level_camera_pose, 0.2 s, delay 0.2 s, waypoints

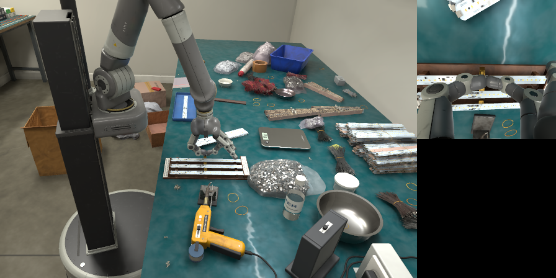R 25 686 958, 9 100 1, 100 -9 4, 0, tips 0 -12 158, 30 111 168, 0 8 160, -30 111 168. Base. Camera 727, 2 54 84, 100 -5 0
R506672490509600501600491504000t500500500i500500500m500500500r500500500 B500500500

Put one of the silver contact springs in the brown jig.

R505675490509600500600491502000t500501500m500497499
